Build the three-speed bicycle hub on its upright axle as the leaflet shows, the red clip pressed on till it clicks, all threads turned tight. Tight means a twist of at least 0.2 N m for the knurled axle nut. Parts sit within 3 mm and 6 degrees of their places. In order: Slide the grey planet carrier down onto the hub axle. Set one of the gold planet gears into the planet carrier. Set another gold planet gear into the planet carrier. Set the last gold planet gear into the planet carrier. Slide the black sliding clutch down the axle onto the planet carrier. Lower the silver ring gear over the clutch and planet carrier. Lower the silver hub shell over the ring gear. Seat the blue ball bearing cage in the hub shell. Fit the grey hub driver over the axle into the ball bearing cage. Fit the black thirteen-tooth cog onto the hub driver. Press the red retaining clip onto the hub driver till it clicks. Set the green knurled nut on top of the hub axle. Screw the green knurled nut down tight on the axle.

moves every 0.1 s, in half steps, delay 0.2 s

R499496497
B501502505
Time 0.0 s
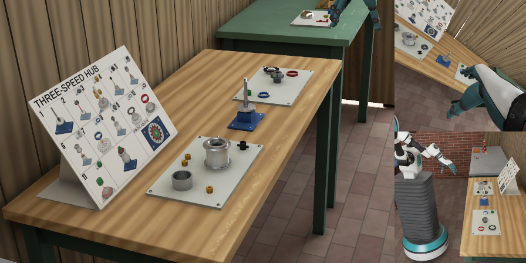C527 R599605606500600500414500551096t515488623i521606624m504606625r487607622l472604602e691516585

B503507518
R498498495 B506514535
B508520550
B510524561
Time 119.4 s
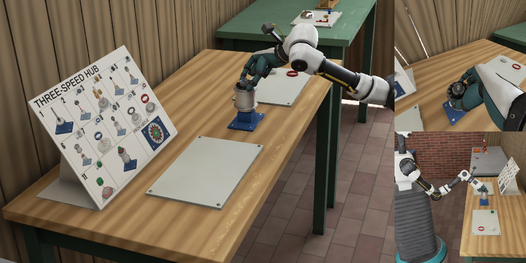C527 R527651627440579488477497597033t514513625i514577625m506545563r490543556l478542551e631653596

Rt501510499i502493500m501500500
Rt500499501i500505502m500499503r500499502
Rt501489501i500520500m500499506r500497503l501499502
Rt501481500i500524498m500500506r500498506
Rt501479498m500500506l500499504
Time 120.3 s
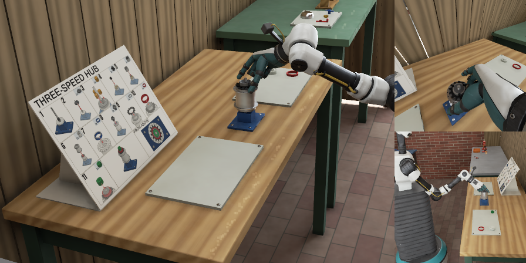C527 R527651627440579488476497597067t515491624i515604624m506544572r490541562l478540555e631653596

Rr500500502l500500501
Rt500504501i500498501r500500502l500501502
R512488507t500515502i500488502
R528474517t500514501
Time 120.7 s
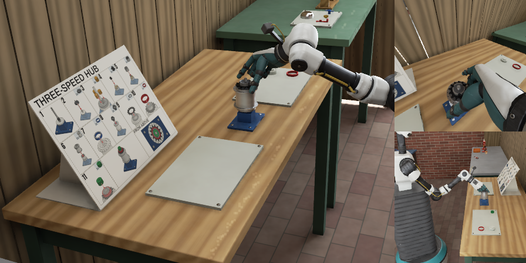C527 R527651627440579488476497597072t515488623i515606624m506544574r490540565l479538558e631653596

R545470540500502500500t500511498i500487498
R560476564501502498500t500509492i500489491
R566490581502502494500t500512484i500487483
R567498586502502494500t501510493i500494497
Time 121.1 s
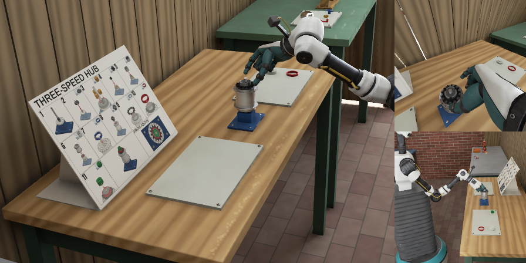C527 R533647633440579488477497597047t515504623i515589624m506544574r490540566l479539560e632654599

R564508587503502492500t500499499i500502499
R562516588502502490500t500501494i501498494
R557524589502504490500t499502496i500497497l500500499
R553528587502504488500t499499499i499501499l501500500
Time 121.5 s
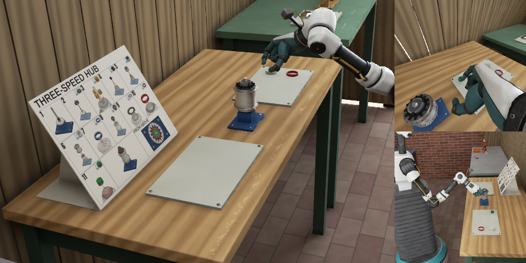C527 R547648651444582490478497598035t516513615i515582616m506544574r490540566l479539560e642658619

R551532587503504486500t500499501i500500499l501500500
R547532587503504486500t500503500i501496497m500500499r500500499l500500499
R546534589503504486500t501502497i501499497m500499500r499500500l499500500
R546534589502506484500t500502499i500499500
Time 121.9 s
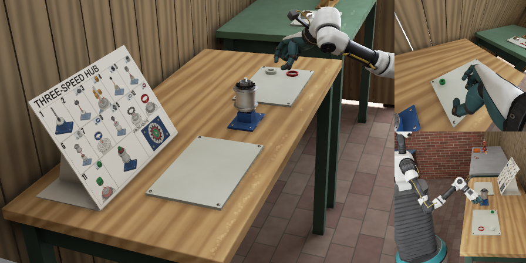C527 R558655669451587492480498598033t515514611i515579611m506544574r490540566l479539559e656654643

R546534589502506482500t500499498i500502499m500500501r500500501l500500501
R544534588502506482500t500500501i500498499m500500499r501500500l501500500
R544532590503506480500t500504500i501495498m500500497r500500497l501500497
R543532592504506478500t500499500i500501500m500501500r500500501l501500500
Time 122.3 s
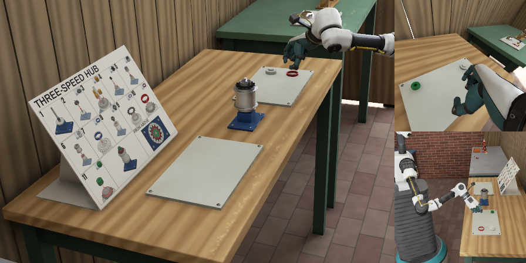C527 R567663688461592495484499599030t515516609i516578609m506543574r490540566l478539560e668641664

R542530590504506478500t500499497i500502499m500500501r500500501l500500501
R542530590502506477500m500500502
R532526571502506482500i500501499
R515524546502504488500
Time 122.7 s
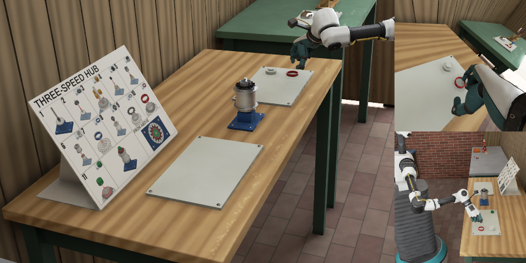C527 R577670707475597498488499599030t516516608i516578608m506543574r490540566l479539559e674628675

R506516519
R501504504501500498500
hold
hold
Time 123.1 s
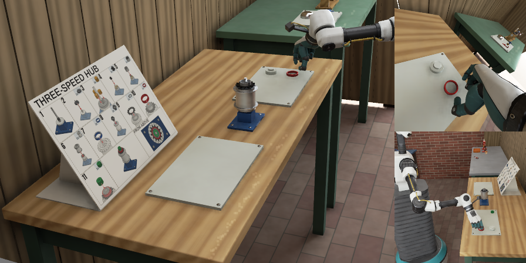C527 R580675715482598498490500599030t516516607i516578607m506543574r490540566l479539560e672628675

R492508497
R482520498
R476526496
R479520494
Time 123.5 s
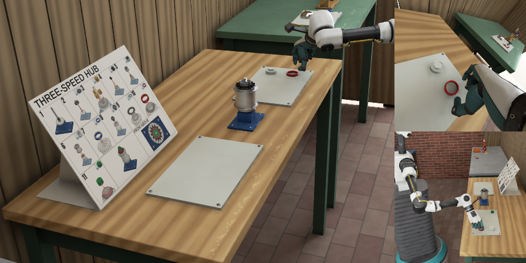C527 R579677716483598498490500599030t516516607i516578607m506543574r490540566l479539560e671629673

R489512496
R497502497
hold
hold
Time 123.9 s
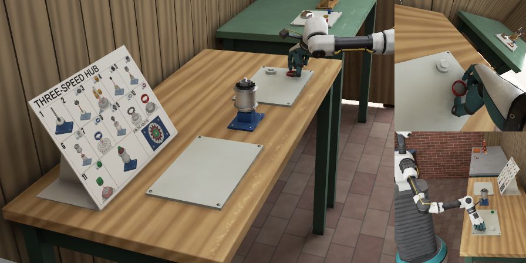C527 R576681715483598498490500599030t516516607i516578607m506543574r490540566l479539560e665637667

hold
hold
hold
R502496501
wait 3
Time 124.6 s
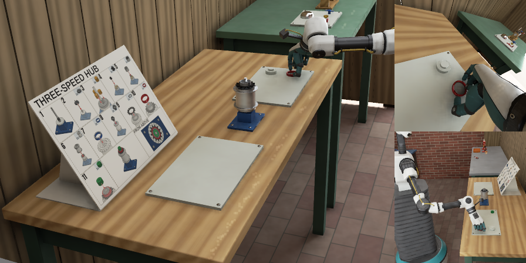C527 R576681715483598498490500599030t516516607i516578607m506543574r490540566l479539560e665637667

Rt501505499i501495500
R501498498
Rt501505500i500495500
Rt500503500i500495500
Ri500495500
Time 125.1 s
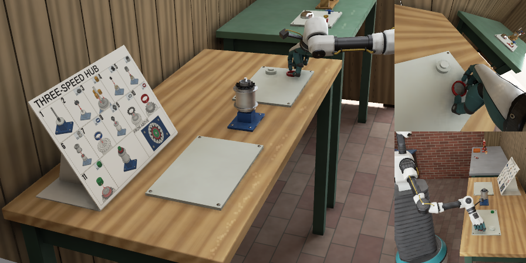C527 R576681715483598498490500599024t516520606i517574607m506543574r490540566l479539560e665637667

Rt500499500i500499500
Rt500502499i500497499m500500497r500500497l500500498
Rt500503499l501500497
Rt501505499i501496499m500500497r500500497
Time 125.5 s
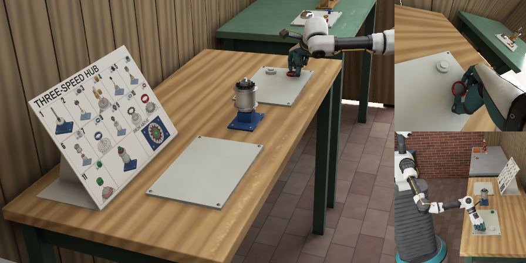C527 R576681715483598499490500599023t516519607i517572608m506543574r490540566l479539560e665637667

Rt500505499i501495499m500500497r500500497l501500497
R501498496m500500497
Rm500500497r500500497l500500498
hold
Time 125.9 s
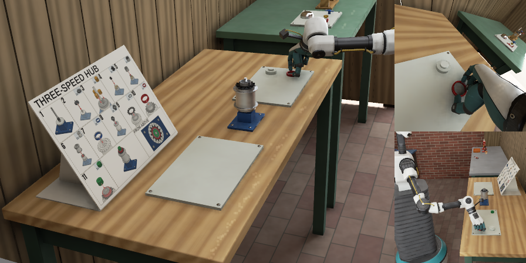C527 R576681715483598499490500599023t517520607i517572608m506543570r490540562l479539556e665637667

Rm500500497r499501498l500501498
hold
R501490498
R501478496m500501499r500501499l500501499
R493462485501496498500
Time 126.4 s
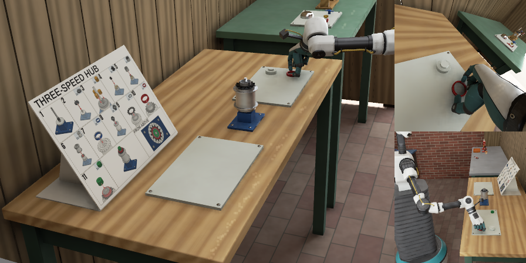C527 R576681715483598499490500599023t517520607i517572608m506544566r490541559l479540553e665638667

R478450462501490498500
R462442440501486498500
R455436424501482498500
R452434416501480498500
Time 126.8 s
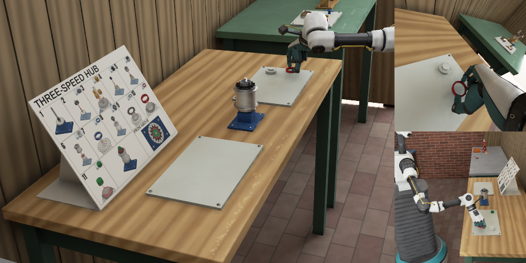C527 R574675712483599498487500599023t516520607i517572608m506544565r490542558l478541552e664636667

R451436412501478498500
R450440409501478498500
R451442408501478498500
R449446405500478500500
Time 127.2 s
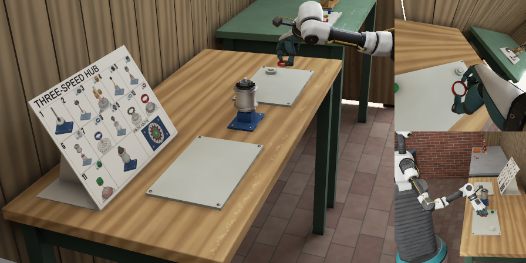C527 R564663696485599497474499596023t516520607i517572608m506544565r490542558l478541552e654641660

R450450403500478500500
R450458403500480500500
R450460399500478500500
R450466399499478502500
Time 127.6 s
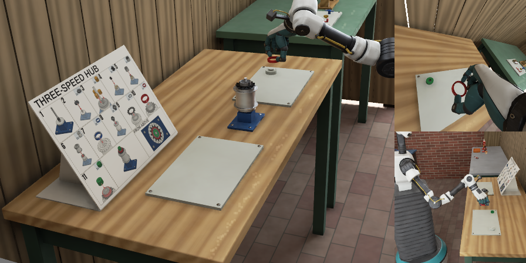C527 R553653677487599495459499591023t516520607i517572608m506544565r490542558l478541552e639646645

R450470399497478501500
R450474397497478501500
R451478395499478502500
R450484397499478504500
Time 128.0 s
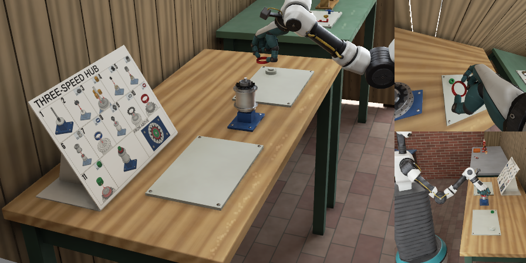C527 R542646657487599492446500584023t516520607i517572608m506544565r490542558l478541552e625646627

R448490396499478504500
R458496410499482502500
R470506436499486502500
R484518462
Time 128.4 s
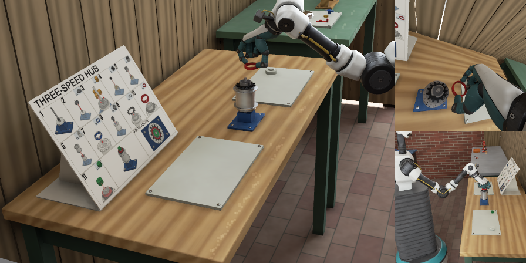C527 R531643636487599489433500574023t516520607i517572608m506544565r490542558l478541552e617642609

R495528485497496501500
R501526496
R503512499
hold
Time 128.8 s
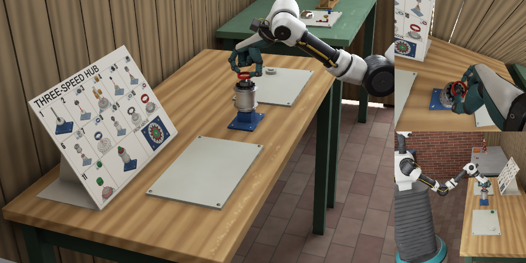C527 R526647627488598488428500570023t516520607i517572608m506544565r490542558l478541552e617642603

R503496497
hold
hold
hold
hold
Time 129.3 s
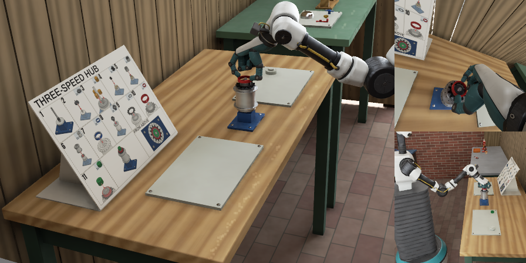C527 R526649627487598487428500570023t516520607i517572608m506544565r490542558l478541552e618643603

R502496501
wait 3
R503498497501500503500
R503498497501500504500
R503500497
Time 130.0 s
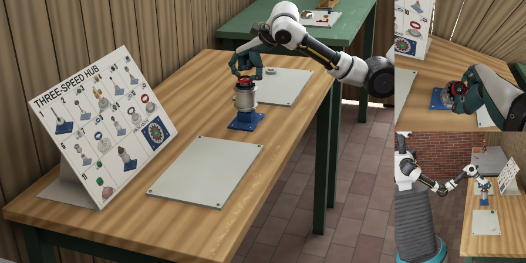C527 R526649627487598487428500570023t516520607i517572608m506544565r490542558l478541552e618643604

R501498498
R501498498
R501498496
R504498495
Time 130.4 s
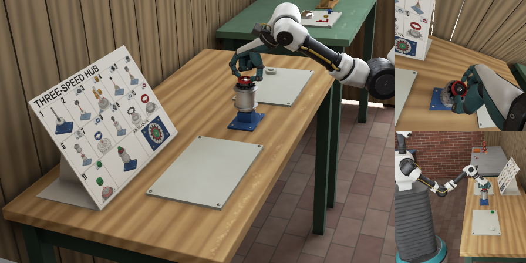C527 R527649627486598487428499570023t516520607i517572608m506544565r490542558l478541552e619644603

hold
R505496498
R506496500
R504498501
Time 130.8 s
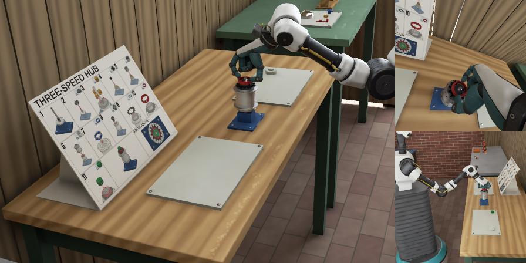C527 R527650627486598487428499570023t516520607i517572608m506544565r490542558l478541552e619644603

R499498502
hold
R498496499
R501498498
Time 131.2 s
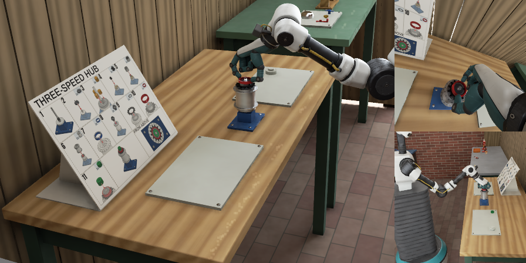C527 R527650627486598487428499569023t516520607i517572608m506544565r490542558l478541552e619644604

R501498496
R503500497
hold
hold
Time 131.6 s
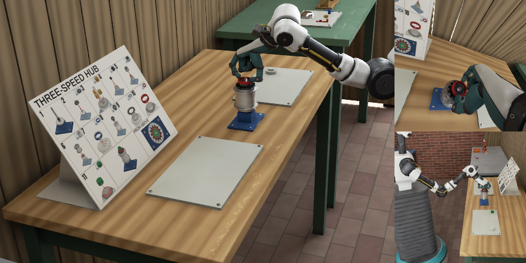C527 R527650627486598487428498570023t516520607i517572608m506544565r490542558l478541552e619644604

hold
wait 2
R501496496
hold
Rt501504499i500495498r500501499
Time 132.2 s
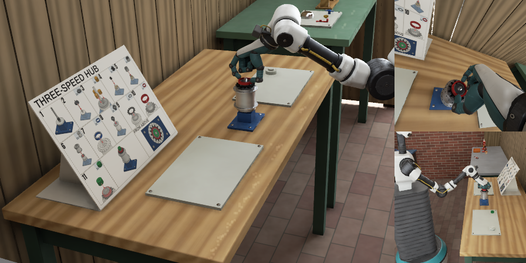C527 R527650627486598487428499570023t516520607i517572608m506544565r490542558l478541552e619644603

hold
hold
R503500499499500502500
R503504499
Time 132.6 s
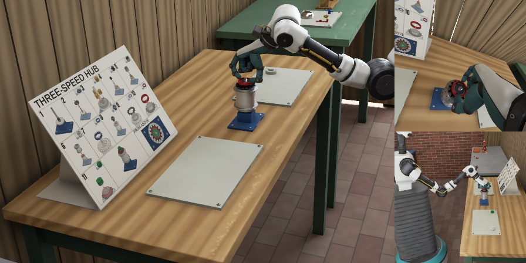C527 R527650627486598487428499570023t517520607i517572608m506544565r490542557l478541552e619644603

hold
hold
hold
Rt500510497i501491497m500500501r500500501l500500501
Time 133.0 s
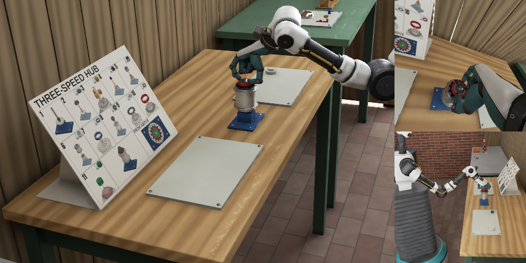C527 R527651627485598487428498570023t517520607i517572608m506544565r490542558l478541553e620645603

R503498497t501518494i503484493
R503502497t502523491i504479489m500500499l501500500
R503508499r500500499l500500499
R503514499t501524491i504478489m500500498r500501498l500501498
R501518498
R501524498
R501530498
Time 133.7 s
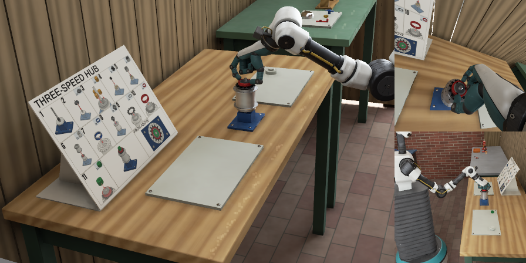C527 R527652627484598487428497570023t518520607i516572608m506544564r490543557l478542552e620645604

R501534496
R501536496
R501536498
hold
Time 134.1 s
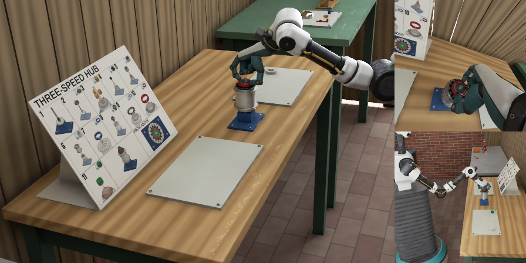C527 R527652627483598487428496570023t518520606i517573607m506544563r490543556l478542551e621646604

R501526498
R501516498
R501506498
R501496496
R501492496
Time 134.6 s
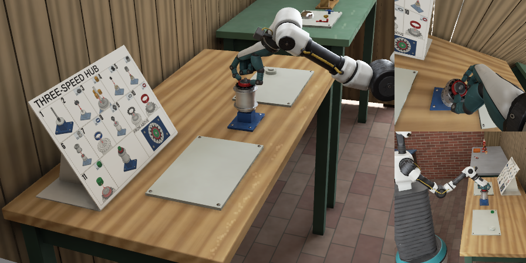C527 R527652627484598487428497570023t518520606i517572607m506544563r490543556l478542551e621646604

R501490496
hold
hold
hold
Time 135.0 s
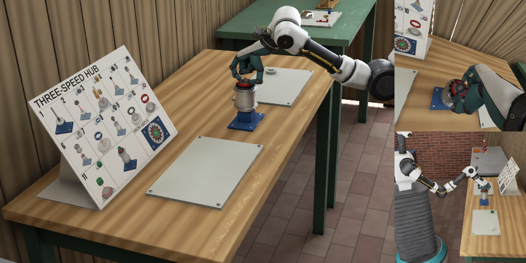C527 R527652627485598487428499570023t517520607i517572608m506544563r490543556l478542551e620645604

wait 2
Rt501513496i502488496
Rt500499500i500499500
Rt500498500i500502500
Rt498496500i499504500
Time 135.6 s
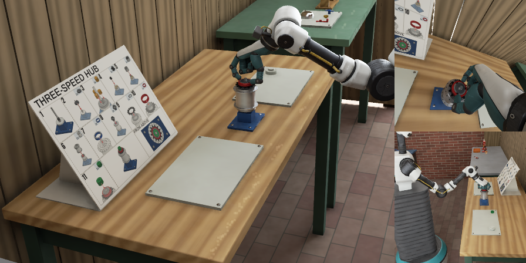C527 R527651627485598487428498570023t517520608i517572608m506544563r490543556l478542551e620645603

R503498499t499496500i499506500m500500501r500499501l500500501
Rm500499505r500498503l501498503
Rm500499507r500497504l501497504
Rt500500499m500499507r500499506l500499504
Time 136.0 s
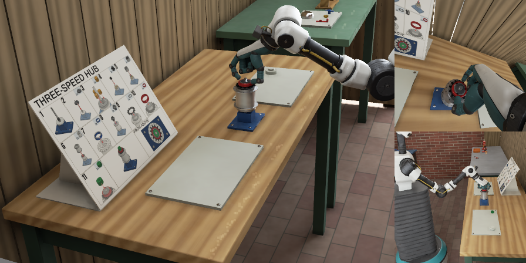C527 R527651627485598487428498569028t516517608i516576608m506544564r490543556l478542551e620645603

R503494499m500500505r500499505l500500503
R504476499m500500504r500500504l500500503
R506456502
R506446502r500500502l500500502
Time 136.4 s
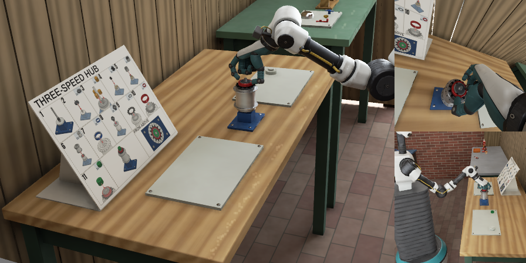C527 R527651627485598487428498570029t516516607i516578608m506543572r490540563l478540556e620645603

R504452499
R503470499
Rl501499501
hold
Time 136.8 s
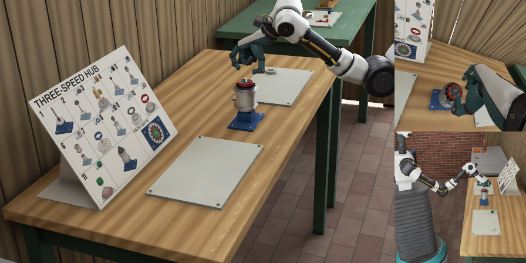C527 R527643628485598487428498570029t516516607i516578608m506543574r490540566l478540559e617642604

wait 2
Rt501499504i500503505m500500504
Rt502492512i502512514m499505523
Rt502482516i502521515m498524542
Rt498475511i504522509m498555543
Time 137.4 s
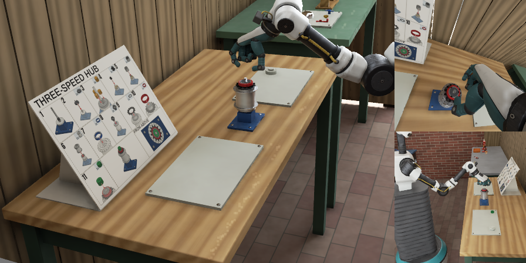C527 R527641628485598487428498570030t516516608i516579610m506543575r490540566l479539560e616641604

Rt498481504i506511503m499552527
Rt498490500i506505500m503538507
Rm502516499
hold
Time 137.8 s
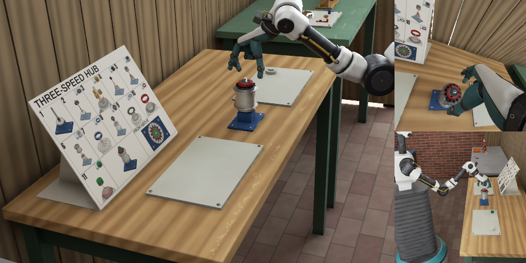C527 R527641628485598487428498570091t516491624i520605625m504590626r490540566l479539560e616641604

R502496501t500506501i500494500m500495499
R503504516501492498500t500515501i500488501m500488500
R502514537503484497500t500515501i500488500m500487500
R503522561506474496500t500512500i500489500m500487500
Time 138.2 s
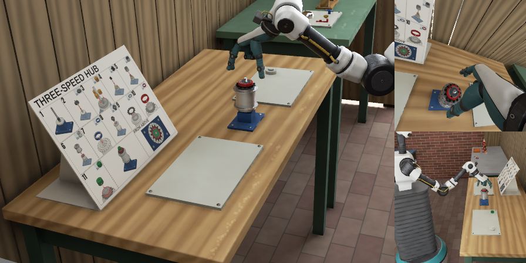C527 R527641628485598487428498570096t515490624i524603625m506604625r490540566l479539560e616641604

R503524573506468496500t500511500i500489500m500488500
R504526576506464496500t499513500i500488500m500488500
R506530572508464496500t500512500i500489500m500488500
R508534571508464496500t500504500i500499500m500498500
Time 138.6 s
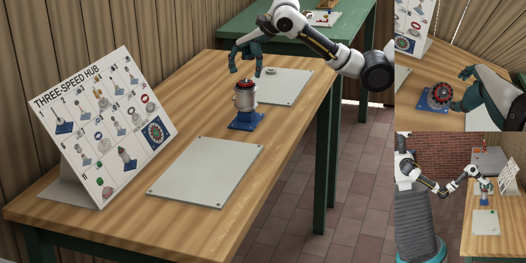C527 R528646639490599488418499557064t515507625i523586626m506587625r490540566l479539560e619642617

R509536569508464496500t501515497i500493499m500493498r500500498l500501498
R507538569507464498500t500502500i500497500m500498500r499500500l500501500
R508538567509464499500t501515497i499489499m500490499r500500498l500500499
R508538567509464499500t499495501i500500501m500499501r500500501l500499501
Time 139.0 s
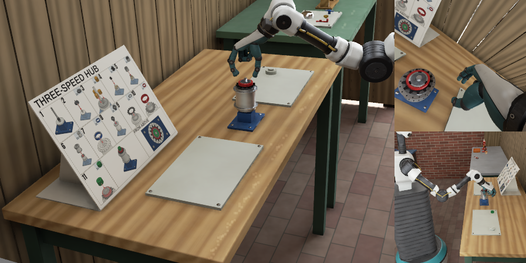C527 R529653654496600491406500534043t515520624i523578625m506578625r490540566l479539559e623641633

R507538564509466499500i500502500
R507538562506466500500l500500501
R507538558506466500500
R506534543506474500500
